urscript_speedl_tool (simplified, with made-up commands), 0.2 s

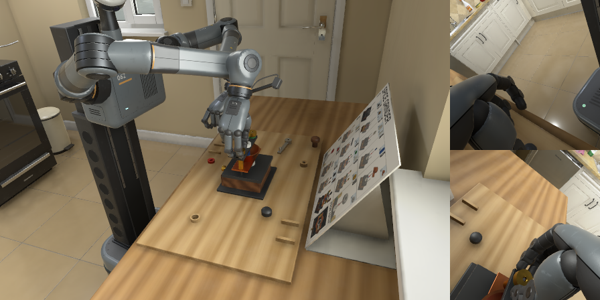R 12 459 757, 6 99 13, -45 14 -88, 20, tips 17 29 123, 25 65 125, 6 65 124, -14 43 56. L -58 559 1092, 0 100 1, 78 -1 63, 30, tips 17 -15 108, 27 -78 109, 6 -44 74, -13 -40 66. Base. Camera 610, -3 52 85, 100 7 0

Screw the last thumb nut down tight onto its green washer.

right: speedl(in_tool([0.000, 0.000, 0.000, -0.02, -0.01, -0.06]), a=5)
right: rq_move(243)
right: set_thumb([-0.005, -0.024, 0.005])
right: set_index([0.000, 0.010, -0.001])
right: set_middle([0.000, 0.014, 0.004])
right: set_ring([0.000, 0.000, 0.000])
left: speedl(in_tool([0.000, 0.000, 0.000, 0.00, 0.00, 0.00]), a=5)
left: rq_move(175)
left: set_thumb([0.000, 0.000, 0.000])
left: set_index([0.000, 0.000, 0.000])
left: set_middle([0.000, 0.000, 0.000])
left: set_ring([0.000, 0.000, 0.000])
set_base([0.000, 0.000, 0.00])
